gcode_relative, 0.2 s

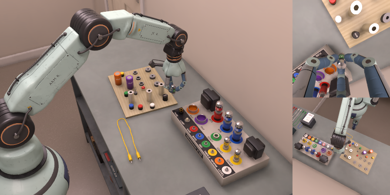R 616 78 128, 1 1 -100, 93 37 1, 15, tips 0 -15 146, 14 8 146, -13 7 146. Base. Camera 84 -777 951, 32 68 -66, 89 -46 -4

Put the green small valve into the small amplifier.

G91 G1 X6.7 Y-48.3 Z-0.2 A0.1 B0.0 C-6.3 S0.5
